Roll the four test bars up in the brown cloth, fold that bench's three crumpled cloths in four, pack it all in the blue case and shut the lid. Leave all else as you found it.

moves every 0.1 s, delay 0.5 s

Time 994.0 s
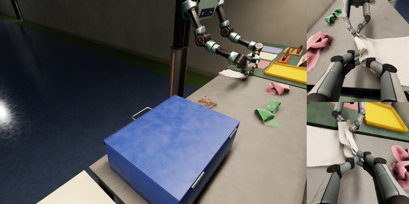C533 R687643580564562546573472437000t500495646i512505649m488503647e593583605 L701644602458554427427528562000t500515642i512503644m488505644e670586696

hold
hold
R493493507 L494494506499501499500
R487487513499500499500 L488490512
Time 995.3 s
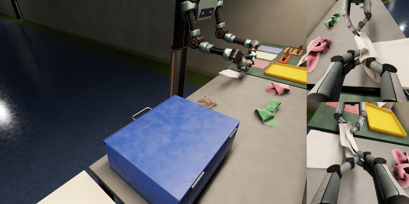C533 R678636588565561545572468438000t500495645i512505649m488503646e581592616 L694638609459553426428531562000t500515642i512503644m488505644e659593706

R485507514 L487505511498501499500
R485510513499500499500 L487508511498501499500
R485511513498500498500 L488509511
R485512513 L487510511499500499500
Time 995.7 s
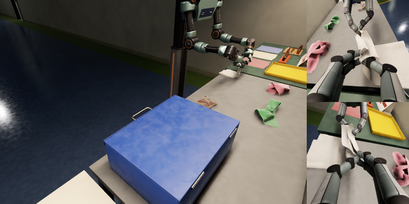C533 R672631594567561543571466438000t500495645i512505648m488503646e572595623 L689634614461553425429534561000t500515642i512503644m488505644e652595712

R486512512499500499500 L487510511499500498500
R487512511499500499500 L488510511499500498500
R487513511499500498500 L489511510499500499500
R487513511 L489511510499500499500
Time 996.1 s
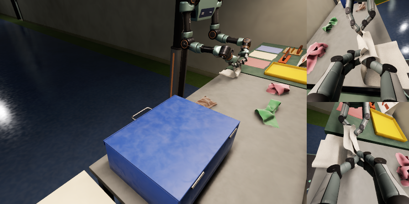C533 R665634599568560543571464439000t500495645i512505648m488503646e565597629 L683637618461552424429536561000t500515642i512503644m488505644e647596717

R488512511499500499500 L489511510499500499500
R489511510499500499500 L489510510499500499500
R490509510499500499500 L490508509499500499500
R490509509 L491507508499500499500
